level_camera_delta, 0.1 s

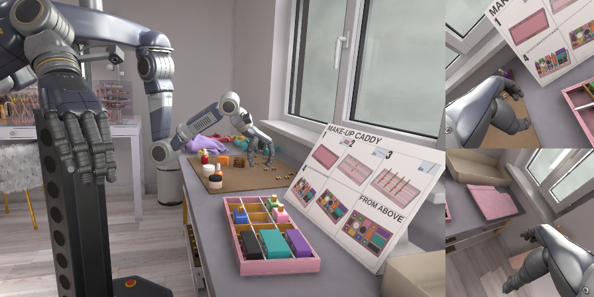R -196 131 411, 0 100 0, 68 0 -73, 96, tips 15 -12 123, 21 106 124, 4 106 125, -13 107 122, -28 104 102. L 137 284 959, 0 100 -1, -96 0 -27, 44, tips 15 -17 124, 24 -76 125, 6 -77 126, -10 -40 66, -21 -40 59. Base. Camera 1143, 1 24 97, 100 -2 0

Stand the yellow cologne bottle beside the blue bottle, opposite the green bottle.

R500500500500500500500 L482491559501494501501t500499500i500500500m500500500r500500500l500500500 B500500500
